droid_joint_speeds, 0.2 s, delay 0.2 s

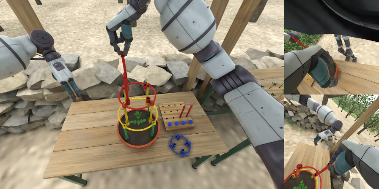R joints 85 16 -46 99 80 -93 -6, 622 117 677, 0 0 -100, 20 98 0, 0, tips 21 46 153, 24 70 155, 9 55 79. L joints 91 69 -80 96 124 -96 -97, 546 394 482, -2 -1 -100, 60 80 -2, 56, tips 22 -19 153, 33 -96 154, 9 -96 154. Torso joints 548. Head 3 46. Camera 137 5 908, 70 4 -72, 5 -100 0

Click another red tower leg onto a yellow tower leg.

[0.00, 0.00, 0.00, 0.00, 0.00, 0.00, 0.00, 1.00, 0.000, 0.000, 0.000, 0.000, 0.000, 0.000, 0.000, 0.000, 0.000, 0.00, 0.00, 0.00, 0.00, 0.00, 0.00, 0.00, 0.53, 0.000, 0.000, 0.000, 0.000, 0.000, 0.000, 0.000, 0.000, 0.000, 0.000, 0.00, 0.00]
